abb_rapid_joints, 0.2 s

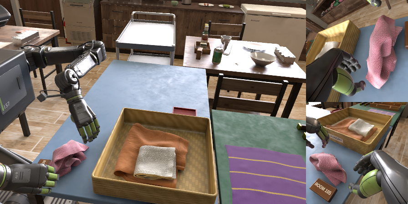R joints 97 97 -93 118 120 -53 10, 371 -305 84, -14 56 -82, 97 25 0, 31, tips 15 24 124, 21 70 125, 4 70 125, -12 71 122, -28 73 109. L joints 98 16 -91 112 65 -69 53, 413 -82 60, 7 6 -100, -68 73 0, 32, tips 15 -24 124, 21 -70 125, 4 -71 125, -12 -71 121, -28 -73 109. Torso joints 241. Base. Camera 738 -767 667, -9 85 -52, 99 13 5
T_ROB_R: MoveAbsJ [96.6,97.1,-92.7,118.2,120.1,-52.7,9.6], vmax, fine, tool0;
T_ROB_R: g_MoveTo 31.5;
T_ROB_R: Set_thumb [15.2,23.8,124.1];
T_ROB_R: Set_index [20.7,70.1,125.3];
T_ROB_R: Set_middle [4.2,70.5,125.4];
T_ROB_R: Set_ring [-12.3,71.0,121.9];
T_ROB_R: Set_little [-27.7,72.7,109.4];
T_ROB_L: MoveAbsJ [97.6,16.0,-90.5,111.8,64.9,-68.9,53.4], vmax, fine, tool0;
T_ROB_L: g_MoveTo 31.6;
T_ROB_L: Set_thumb [15.0,-23.6,124.2];
T_ROB_L: Set_index [20.8,-70.0,125.4];
T_ROB_L: Set_middle [4.1,-70.5,125.0];
T_ROB_L: Set_ring [-12.4,-71.0,121.5];
T_ROB_L: Set_little [-27.9,-73.2,109.2];
Set_torso [241.4];
Set_base [0.0,0.0,0.0];

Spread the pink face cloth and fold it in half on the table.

T_ROB_R: MoveAbsJ [96.1,94.3,-93.5,114.2,124.6,-55.0,6.0], vmax, fine, tool0;
T_ROB_R: g_MoveTo 33.4;
T_ROB_R: Set_thumb [15.2,22.8,124.1];
T_ROB_R: Set_index [20.7,71.1,125.3];
T_ROB_R: Set_middle [4.1,70.7,125.5];
T_ROB_R: Set_ring [-12.3,72.0,121.9];
T_ROB_R: Set_little [-27.6,73.1,109.4];
T_ROB_L: MoveAbsJ [97.2,15.8,-90.9,111.6,64.3,-68.7,53.5], vmax, fine, tool0;
T_ROB_L: g_MoveTo 31.7;
T_ROB_L: Set_thumb [15.2,-23.6,124.2];
T_ROB_L: Set_index [20.8,-69.7,125.2];
T_ROB_L: Set_middle [4.1,-71.3,125.1];
T_ROB_L: Set_ring [-12.4,-70.9,121.5];
T_ROB_L: Set_little [-27.9,-73.1,109.2];
Set_base [0.0,-0.2,0.0];
